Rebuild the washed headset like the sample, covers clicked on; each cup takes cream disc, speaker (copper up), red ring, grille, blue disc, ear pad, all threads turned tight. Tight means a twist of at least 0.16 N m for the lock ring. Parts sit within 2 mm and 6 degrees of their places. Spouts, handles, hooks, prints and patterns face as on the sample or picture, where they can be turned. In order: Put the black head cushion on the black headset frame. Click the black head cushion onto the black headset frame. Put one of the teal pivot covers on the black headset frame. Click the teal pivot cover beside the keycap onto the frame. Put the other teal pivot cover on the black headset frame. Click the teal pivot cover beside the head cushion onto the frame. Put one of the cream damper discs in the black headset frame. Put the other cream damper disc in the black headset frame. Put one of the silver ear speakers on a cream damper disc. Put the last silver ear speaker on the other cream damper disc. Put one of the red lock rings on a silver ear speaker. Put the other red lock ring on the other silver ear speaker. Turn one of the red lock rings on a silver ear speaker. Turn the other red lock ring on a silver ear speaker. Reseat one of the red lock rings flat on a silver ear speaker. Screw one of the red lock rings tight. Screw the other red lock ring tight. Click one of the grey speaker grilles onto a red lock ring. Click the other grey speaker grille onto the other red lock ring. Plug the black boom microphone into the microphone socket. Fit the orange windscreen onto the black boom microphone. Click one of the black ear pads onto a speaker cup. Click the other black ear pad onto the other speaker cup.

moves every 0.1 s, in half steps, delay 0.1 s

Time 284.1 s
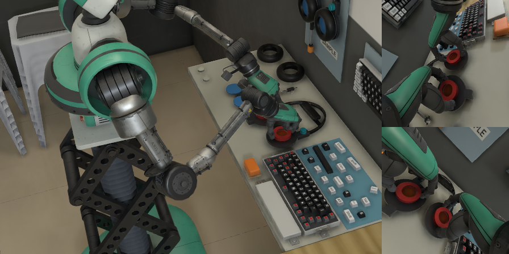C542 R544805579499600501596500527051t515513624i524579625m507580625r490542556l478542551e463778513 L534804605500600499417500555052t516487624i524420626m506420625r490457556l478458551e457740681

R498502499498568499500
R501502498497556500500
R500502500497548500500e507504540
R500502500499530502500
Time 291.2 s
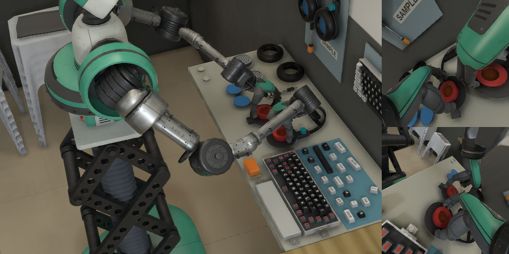C542 R544804579501600500447501585063t515508625i524586626m507586625r490540566l479539559e492757514 L534803606501600499421500439063t515493625i523414625m506415625r490461564l478460558e462752659

R497502500500452500500i500496500 L497506498501452498500m500505500
R499502502499470502500t500504500i500496500m500495500 L498504499501470498500t500496500i500505500m500505500
Rt500504500i500495500m500495500 Lt500496500i500505500m500505500
R500500500498498499500t500499500i500495500m500499500 Lt500497500i500501500m500501500
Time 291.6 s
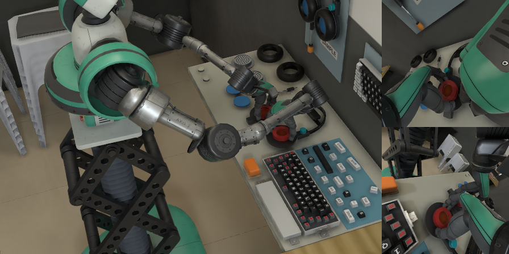C542 R544805579501600500426500567054t515511625i524581626m507581625r490540566l479539559e496754520 L534804606501600500441501419054t515489625i524420625m506420625r490460566l478461559e464753652

Rt500503500i500499500m500498500 Lt501488499i500504500m500504499r500500498l500500499
Rt500512499i500496500m499494499r500501498l500500498 Lt501480497i499508499m500508498r500500497l501500497
Rt501521497i499492499m499491498r500500497l501500497 Lt502478497i499510499m500510498
R500500500500504500500t501523496i499490498m500490497 L500500500500504500500t502477496i499512498m500512497r500500497
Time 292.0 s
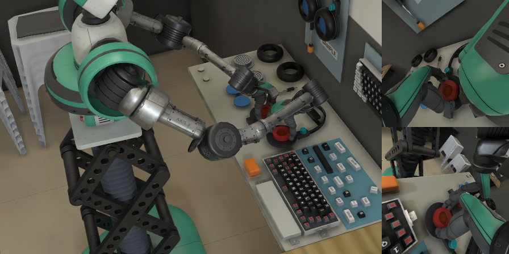C542 R544805579502600500426501567053t515512625i524580626m506580626r490540565l479539559e496754520 L533804606501600500441501420052t515487624i524420626m506420625r490460565l479461558e464753652

R500500500500526500500t501523496i499488498m500487497r500500497l501501497 L500502500500524500500r500500497l500500498
R500500500500552500500i499488498r500500497 L500502500500550500500i499512498l500500498
R500500500500578500500l500500498 L500502500499578502500r500500497l500499498e483484575
R500500500500598500500t502523496r500500497l500500498 L500502500500600503500
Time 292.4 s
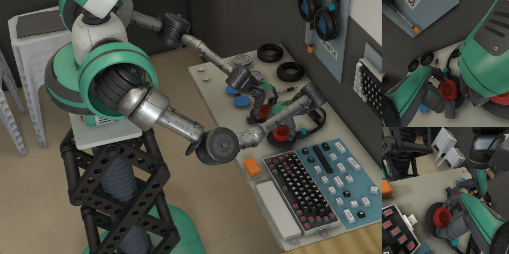C542 R544805579501600499445501583051t515513624i524579625m506579625r490540561l479540555e491758513 L534804606501600500423501436051t515486624i524421625m506421625r490460561l479461555e462751661

R500502500502612501500 L500502500499612502500r500499497l500499498
R500502500502616501500r500501497l500501498 L498502499499616502500e470462583
R500500500502610501500e437530457 L497502500499612502500
R500500500500604500500 L497502500499606502500r499499498l500499498e494448548
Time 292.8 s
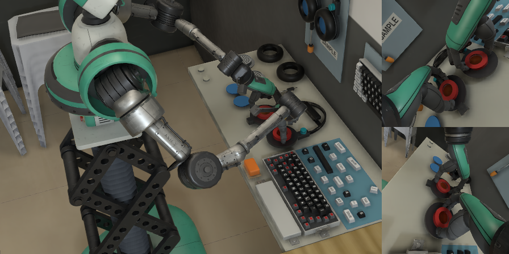C542 R544805579500600499510501599050t514513624i524579625m506579625r491540558l479540553e481763502 L534804605500600500400500500051t516486624i524421625m506421625r491459558l479459553e458746675

R500500500500596500500t503523496r499501499l500501499 L499502502499596502500
R500500500500588500500 L500502503499586502500
R500500500500582500500 L500502503497580500500t500478496r500498499
R502500501500580500500r500501499l500501499 L502500501497580500500
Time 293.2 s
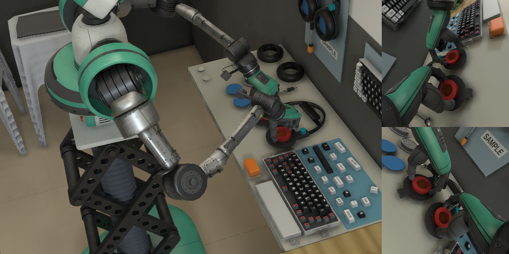C542 R543805579500600499571501570051t515513624i524579625m506579625r490542557l478541552e471770501 L533804605500600500423500564051t516486624i524420625m506421625r490458556l478458551e458737681

R502500501500582500500 L502500501499582502500
R503500500500582500500 L500502500499582502500
R501500498499578502500 L500502500499578502500
R500500500499570502500 L500500500500572500500
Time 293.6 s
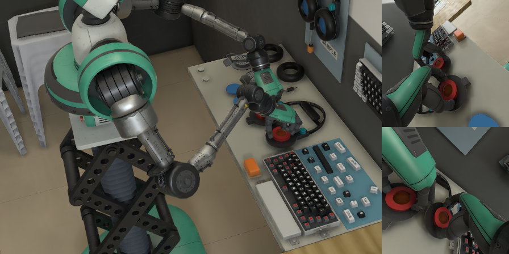C542 R544805579499600500599501513051t516513624i524579625m506578625r490542556l478542551e466778515 L533804606499600499477501597051t515486624i524421625m506421625r490457556l478458551e463739673

R500500500499562502500 L500500500500564500500
R500500500499556502500 L500500500500556500500e535488441
R500500500499538502500 L500500500502538501500
R500500500500518500500 L500500500503518500500
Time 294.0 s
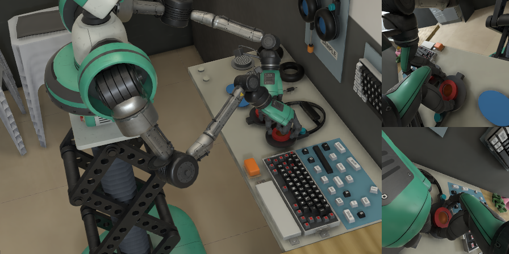C542 R544805579499600500596501474051t516513624i524578625m506578625r490542556l478542551e466779524 L533804605499600499517501599051t515486624i524421625m506421625r490457556l478458551e468739664

hold
hold
Rt501516498i499493499m500493498 L500500500500500500500t501485498i499508499m500507499
R500498500500498500500t500504500i500498500m500498500 Lt500496500i500502500m500502500
R500498500500494500500t500499500i500501500m500501500 L500498500500496500500t500501500i500499500m500499500
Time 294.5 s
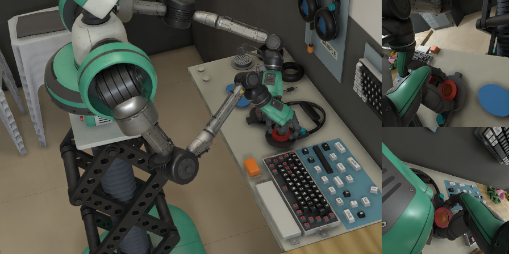C542 R544805579499600499594501466051t516512624i524578625m506578625r490542556l478542551e466779526 L533804605499600500525500597051t515487624i524421625m506421625r490457556l478458551e470738661

R500496500500488500500t500499500i500501500m500501500 L500496500500488500500t500501500i500498500m500499500
R500496500500474500500t500499500i500502500m500502500 L500498500500472500500t500501500i500498500m500498500
R500496500500456500500t500498500i500502500m500502500 L499498502500454500500t500502500i500497500m500498500
R500498500500430500500t499496500i500506500m500506500r500499502l500499501 L499496502501430498500t501505500i500496500m500495500r500501502l500501501
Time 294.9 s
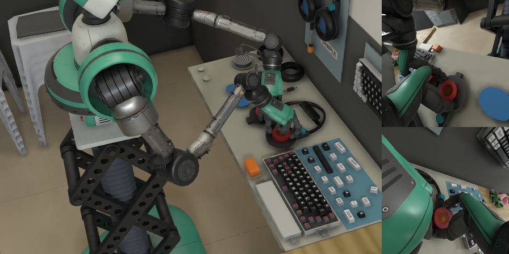C542 R544805579499600499598501479056t516510625i524581625m506580625r490542556l478542551e466779522 L534804605499600500511500599056t514489624i524418625m507419625r490457556l478458551e467738667

R498498499500410500500i500505500r500497503l501497503 L499496502501410498500t501504500r500504503l501503503e459490577
R498496499501408498500t499499500r500499506l501497505 L498496499498408499500t500502500r500501505l501502505
R498498499501416498500r500499504 L497498498498416499500r500501504
R500498500501420498500r500500503l500500505 L498498499498422499500r500499505l500500502e481488528
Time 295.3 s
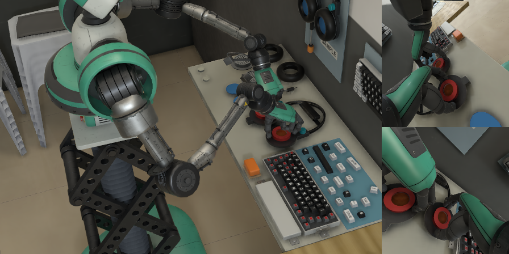C542 R543805579499600498595501531064t515507625i524586625m506586625r490540559l479539554e467776510 L533803606499600500459500591063t515493624i524415625m507415625r490460559l479461554e461737678

R500498500500422500500r500500502 L498500499498422499500l500500502
R500498500500422500500r500500502 L498500499500422500500t500499500r500500503
R500500500502420501500r500500502l501500502 L500502500500420500500r500500502l500500502
R501502498502408501500r500500502 L502500501500406500500l500500502
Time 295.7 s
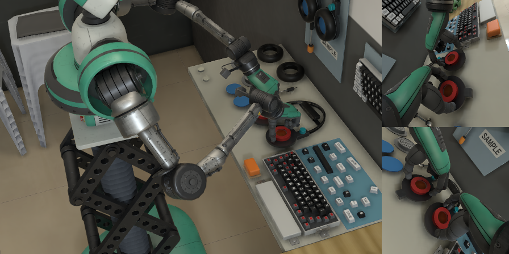C542 R543804579500600497563502577063t515507625i524586625m506586625r490540563l478539558e472768501 L533803605499600499417500556063t515493624i524415625m507414625r490459564l478461557e458736682

R500500500500392500500r500500502 L502500501500390500500r500501501
R500498500500384500500e562472544 L503498500501382498500r500501501l501500502e525542434
R500498500502382501500 L503500500501382498500
R499500502502396501500 L500502500503396500500
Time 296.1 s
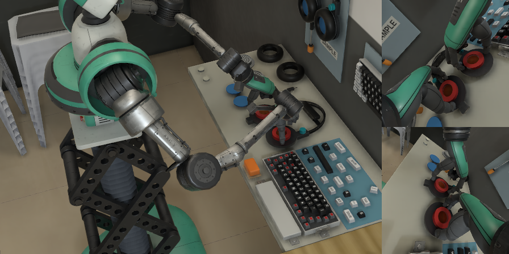C542 R543805579502600498485502599063t515507625i524586625m506586625r490540566l479539560e487760507 L533803605501600498403500476063t515492624i524415625m507414625r490460566l479461559e461746669

R499500502500416500500t500501500i500498500m500498500 L497504500503416500500t500498500i500503500m500502500e525520424
R497504500500434500500t500504500i500495500m500495500 L497504500503434502500t500495500i500506500m500505500
R499504502500446500500i500495500 L497504500503444502500t500495500
R500502500500464500500t500504500i500495500m500495500 L497504500503462502500t500495500i500505500m500505500
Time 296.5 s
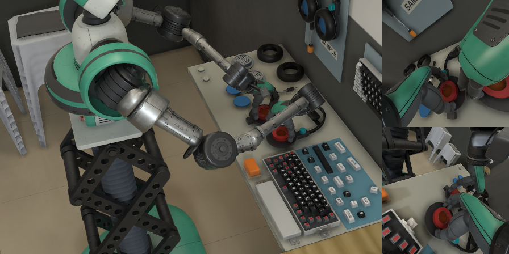C542 R544805579502600500437501578060t515508625i524584625m506584625r490540566l479539560e493756516 L533804606501600499428500430059t515490624i524417625m506416625r490460566l479461560e464749659

Rt500504500i500495500m500495500 Lt500501500i499500500m500505500
Rt500504500i500495500m500495500 Lm500505500
Rt500503500i500499500m500499500 Lt501493500i499503500m500502500l500500499
Rt500511499i499496500m500496499r500500498l500500498 Lt501483499i500507500m500504499r500500497l500500497
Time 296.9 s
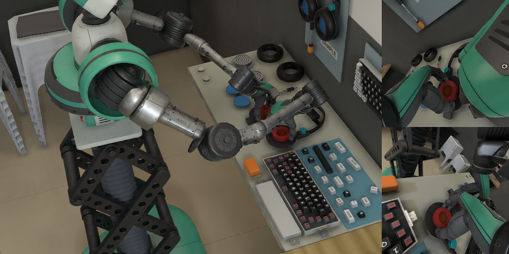C542 R544805579501600501426500567053t515511625i524580625m506579626r490540566l479539560e496754520 L533804606500600500441500419055t515490624i523420625m507421625r490460566l479461560e466750653

Rt501520497i499492499m500492498r500500497l500500497 Lt501475497i499511499m499508498
Rt502522497i499490499m500490498 L502502501500502500500r500500497l501500497
R499500502500520500500t502523496i499487498m500488497r500500497l501500497 L502500501500520500500t501476496i499512498m500511497r500500497l501499497
R499500502500546500500m500487497r500500497 L502500501500544500500r500500497
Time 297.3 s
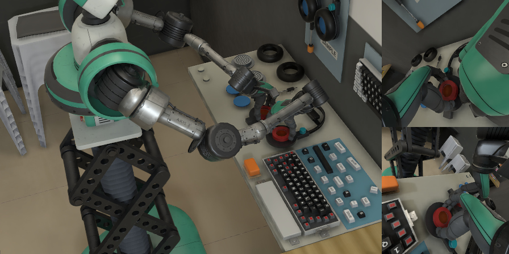C542 R544805579501600501426500568051t515513624i524579625m506579625r490540563l479539557e495755518 L533804605500600500439500420051t514487625i523421625m506421625r490460563l479461556e465750655

R500500500500574500500l501501498 L500498500500574500500t501477496r500500497l500500498e485482569
R500500500500596500500r500500497l500500498 L500498500500596500500r500500497l500500498
R500500500500610500500 L499500502500610500500
R500500500500616500500m499488497r500501497l500500498 L497500500499616502500r500499498l500499498e469462584
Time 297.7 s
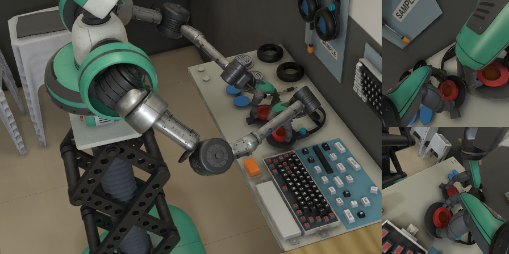C542 R544805579501600499465501594051t515513624i524579625m507579625r490540560l479540555e488760509 L533804606500600500410500456051t515487625i524421625m507421625r491460559l479460554e462747666

R500500500502612501500 L497500500499614502500
R500500500503604500500 L498500499499606502500e490450550
R500500500501596498500t503523496r499501499l500501499 L499500502499598502500r499499499l500499499
R500500500500588500500 L500500503499588502500e509456514
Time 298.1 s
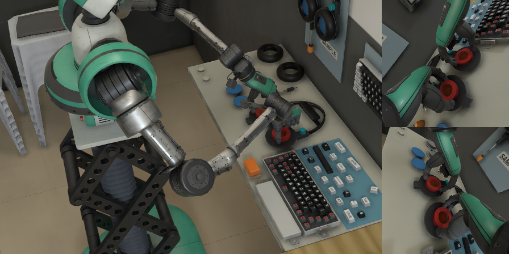C542 R543805579501600499550501587050t515513624i524579625m506578625r491541557l479540553e474767498 L533804605500600501409500542051t515486625i524421625m507421625r491459557l479459552e458736681

R502500501500582500500 L500500503499580502500
R502500501500578500500r500502499l500501499 L502500501499576502500r500499499
R501500498500578500500 L500500500499578502500
R501500498500580500500 L498500499499580502500
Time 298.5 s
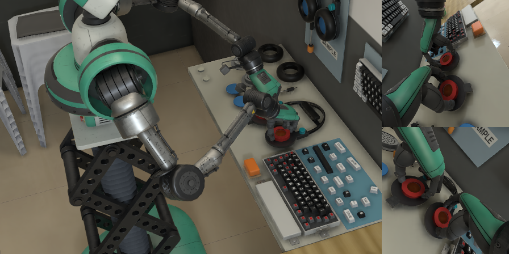C542 R543805579500600499586501551050t516513624i524579625m506578625r490542556l478541552e470772503 L533804606500600501441500581051t515487625i524421625m507421625r490459557l478458551e460733681

R501500498500578500500 L498500499499578502500
R503500500500572500500 L500500500500574503500
R502500501497566500500 L500500500502568501500
R500500500497560500500 L500498500500560500500
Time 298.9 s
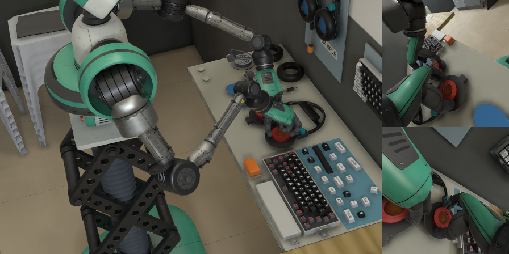C542 R543805579499600500600501499050t516512624i524578625m506578625r490543556l478542551e466778516 L533804606499600500491500600051t515487625i524421625m506421625r490458556l478458551e465738672

R500500500499546502500 L500498500500546500500
R500500500500526500500t501524496i499489499m500490498 L498498499500526500500
hold
Lt499477496m500510498r500499499
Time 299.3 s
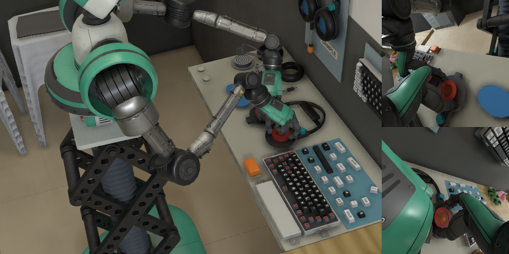C542 R543805579499600499594500467050t515512624i524578625m506578625r490543556l478542551e466779525 L533804606499600500524501597051t515487625i524421625m506421625r490458556l478458551e469738662

hold
Rt501514498i499493499m500494498 Lt500486498i500508499m500506499r500499500
Rt500502500i500499500m500499500 Lt501498500i500501500m500501500r500501500
R500498500499498502500t500499500i500501500m500501500 L500498500501498498500t501501500i500499500m500499500
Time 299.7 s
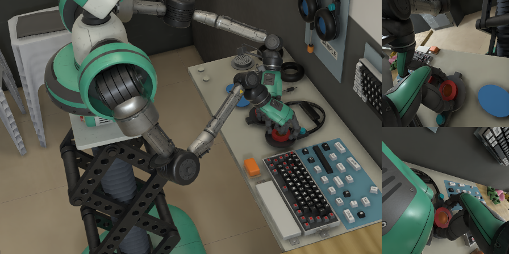C542 R543805579500600499594500466051t515512624i524578625m506578625r490543556l478542551e466779525 L533804605499600500524500597051t514487625i524421625m506421625r490457556l478458551e469738662

R500498500499494502500t500499500i500502500m500501500 L500496500501494498500t501501500i500498500m500498500
R500496500500484500500t500499500i500502500m500502500 L500496500502484501500t501501500i500498500m500498500e495492516
R500496500500468500500t500498500i500503500m500503500 L502496501500468500500t501502500i500497500m500498500
R500496500500448500500t500495500i500506500m500506500r500498502l500499501 L499498502500450500500t500504500i500495500m500495500r500501502l500501501
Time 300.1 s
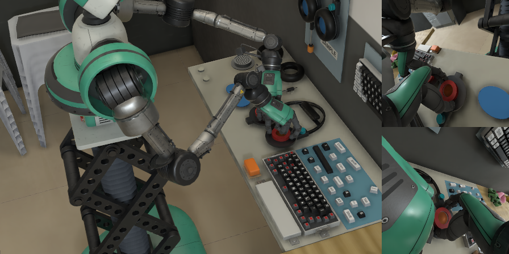C542 R544805579499600498596500471055t515510624i524580625m506580625r490543556l478542551e467779524 L533804605500600500519500598056t515489625i524419625m507419625r490458556l478458551e469737664

R498498499500426500500t500497500i500505500r500499504l501497503 L499498502500426500500t500503500i500496500r500501506l500501503
R497498500501410498500t500499500r500497505l501498505 L499498502500410500500r500501505l500501503e465480569
R497498500501410498500r500499506l501499503 L498496499498410499500l501502506
R500496500501416498500r500500504l500500502 L497498498498416499500r500500502l500500503e478480539
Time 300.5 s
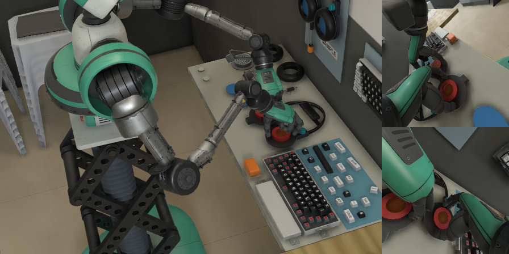C542 R543805579500600498598501520064t515507624i524586626m506585625r490541560l479539554e467776511 L533803606499600501471499596063t515492625i524414625m507414625r490460561l478460554e463735676

R500498500500420500500t500501500r500500504l500500502 L498500499498420499500r500500502l500500503e477508523
R500498500502420501500r500500502 L500500500500420500500r500500502l500500502
R500500500502418501500r500500502 L500500500500418500500r500500502
R501500498503414500500l501500502 L503498500501412498500r500500502
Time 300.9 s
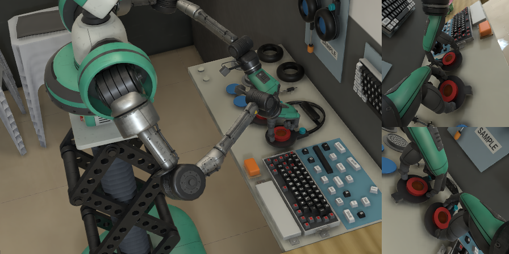C542 R543805579501600498570501571063t515507624i524586626m506586625r490540565l478539557e472769500 L533803606499600500423499564064t515493625i524414625m507414625r490460563l478460558e458735682

R501500498500400500500r500500501 L503500500501398498500r500500502l501500501
R500500500500388500500e557474534 L503498500501386498500
R500498500500382500500l500500501 L502500501501380498500
R499498502502386501500 L502500501501386498500
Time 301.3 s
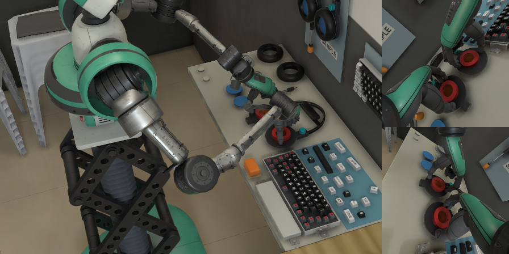C542 R543805579502600499498501600063t515508624i524586626m506586625r490540566l479539559e485761504 L533803605500600498401500488064t515493625i524414625m507414625r490460565l479461559e461745672

R500498503502404501500 L499502502503404500500e528526421
R499502502500424500500t500504500i500497500m500496500 L497504500502424501500t500497500i500504500m500504500
R497504500500438500500t500505500i500495500m500495500 L497504500502438501500t500496500i500506500m500505500
R499502502498452499500m500495500 L497504500503450502500t500496500m500505500
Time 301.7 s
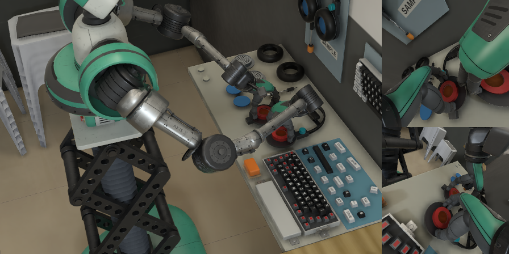C542 R543805579502600501438501578060t515509624i524584626m506584625r490540566l479539559e494756516 L533803606501600498428499431060t515491625i524416625m507416625r490460565l479461559e465750658

R499500502497474500500t500504500i500495500m500495500 L498504499503472502500t500496500i500505500m500505500
Rt500499500i500495500m500495500 Lt500496500i500501500m500505500
R500500500500498500500i500495500m501500500 Lt500499500m500501500
Rt500502500i500499500m501499500 Lt501490499i499505500m500504499r500500499l500500499
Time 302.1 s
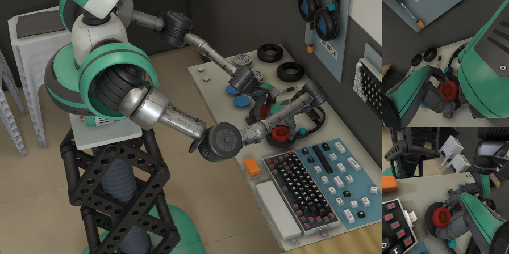C542 R543805579501600500426501567054t515511624i524580626m506579625r490540566l479539559e496754519 L533804606500600500441500419054t515489625i524420625m507420625r490460565l479461559e466750653

Rt501512499i499497499m500496499r500500498l500500499 Lt501481498i499509499m500507498r500500497l500500497
Rt501521498i499493499m500491498r500500497l501500497 Lt502478497i499511499m499510498
R500502500500508500500t501523496i499490498m500489497 L500500503500506500500r500500497
R500502500500530500500i499490499r500500497l501501497 L500500503500528500500t501477496i499512498m500512497r500500497l501500498
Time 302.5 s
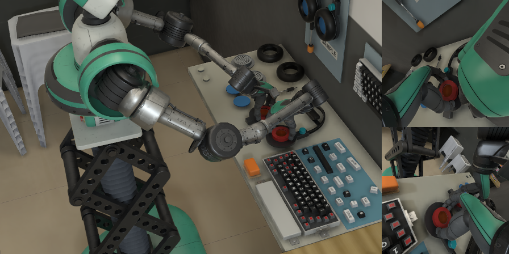C542 R544805579502600501426501567051t515513624i524580625m506579625r490540564l479539558e496754519 L533804605500600500441500420051t515487624i524421625m506421625r490460563l479461557e466750654

R498502499500556500500t502522496i499488499m499487497r500500497l501500497 L500500500500556500500l501499498e489486554
R498502499500582500500l500500498 L500500500499582502500r500500497l501499498
R500502500500600500500r500500497l500500498 L500500500499598502500l500500498
R500502500500610500500 L498500499499610502500r499499497l500500498e469468587
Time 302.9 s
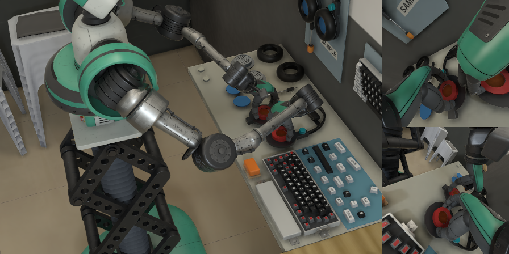C542 R543805579502600500462501592050t514513624i524579625m506579625r490540561l479539555e488760507 L533804606499600500412499453051t516487624i524421625m507422625r491460560l479460554e462747667

R500502500502614501500m500488497r500501497l500501498 L497500500499614502500
R500502500502614501500 L497500500499614502500t500477496l500499498e477456563
R500502500501604498500 L499500502499602502500
R500502500501580498500t503523496r499501499l500501499 L502500501497576500500t499478496r500499499
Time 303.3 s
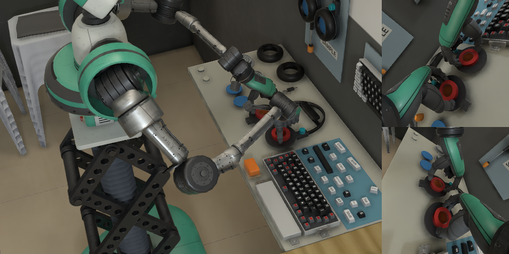C542 R543805579500600498530502595050t514513624i524579625m506578625r491541558l479540553e479763499 L533804605499600501402499522051t516487624i524421625m507421625r490459557l479460552e458741678

R500502500501556498500 L502500501497554500500l500499499
R503502500500544500500 L500500500499544502500
R503500500500542500500r500501499l500501499 L500500500499542502500m500511498r500499499
R501500498498542499500 L498500499499542502500
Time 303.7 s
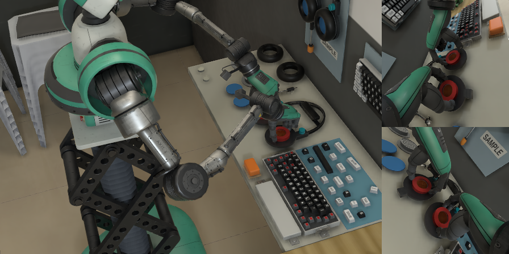C542 R543805579500600499569501572050t514513624i524579625m506578625r490542557l478541552e473767499 L533804606500600500422500562051t516487624i524421625m506421625r490458556l478458551e458736681

R501502498498544499500 L498500499500542500500
R501502498500544500500 L498500499502544501500
R503502500500540500500t506524496r500501499 L497500498500540503500
R500500500500486500500 L500500500500486500500
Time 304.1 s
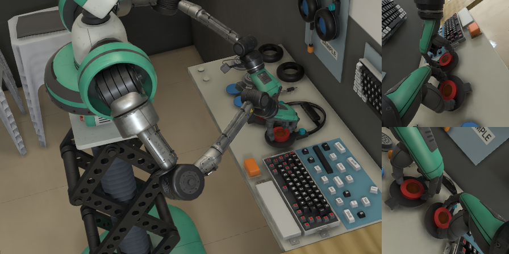C542 R543805579500600499587501549050t512512624i525578625m507578625r490542556l478542551e470771503 L533804606500600500443500582051t517486624i524421625m506421625r490458556l478458551e459735680

Rt509524497i498491499 Lt497479496
hold
Rt502524496 Lt503478497
hold
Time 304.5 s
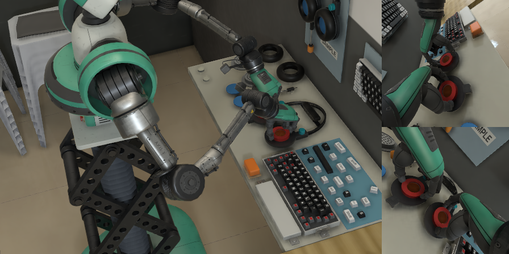C542 R543805579500600499584501554050t517513624i524579626m506578625r490543556l478542551e470770501 L533804606500600500438500578051t512487624i524422625m507421625r490458556l478458551e459735681

hold
R500500500 L500500500500508500500
L498500499500518500500t505477497m499512497
L498500499499526502500
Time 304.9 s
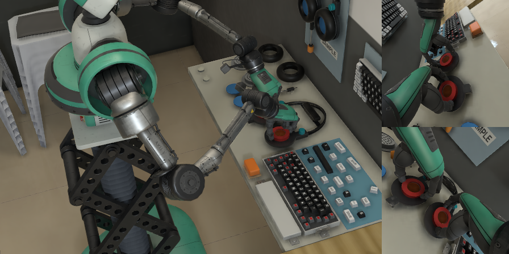C542 R543805579500600499584501554050t517513624i524579626m506578625r490543556l478542551e470770501 L533804606500600501440500580051t512487624i524422625m507421625r490458556l478458551e459735681

Rt500523496i499489498m500490498 L498500499499528502500
L498500499500528500500
L498500499500526500500t498477496
L497500498500522500500
